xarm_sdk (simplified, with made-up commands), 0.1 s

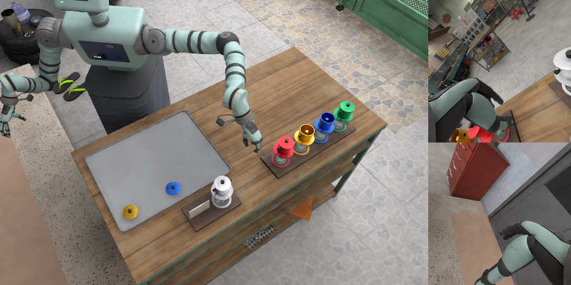R 425 -366 794, 0 0 -100, 94 -33 0, 81, tips 13 -10 103, 18 89 104, 3 90 105. L 519 649 955, 0 1 -100, -58 -81 0, 17, tips 13 -19 104, 13 -60 105, 5 -37 62. Base. Camera 1207 591 1961, -57 -6 -82, -12 99 0
right.set_servo_cartesian([424.9, -366.4, 794.4, -179.8, 0.0, 70.6])
right.set_gripper_position(850)
right.move_thumb(12.6, -10.4, 103.3)
right.move_index(17.8, 89.0, 104.3)
right.move_middle(3.4, 89.6, 105.3)
left.set_servo_cartesian([519.3, 649.4, 954.7, -179.9, 0.4, -35.5])
left.set_gripper_position(175)
left.move_thumb(12.8, -19.1, 104.3)
left.move_index(12.7, -60.0, 105.2)
left.move_middle(5.4, -36.5, 62.1)
base.move(0.0, 0.0, 0.0)

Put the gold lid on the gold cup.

right.set_servo_cartesian([424.8, -366.2, 794.5, -179.8, -0.1, 70.6])
left.set_servo_cartesian([552.1, 587.3, 955.7, -180.0, -0.3, -42.5])
left.set_gripper_position(173)
left.move_thumb(13.3, -19.4, 104.3)
left.move_index(12.6, -59.7, 105.2)
left.move_middle(5.3, -36.6, 62.3)
base.move(0.1, -0.2, 0.0)
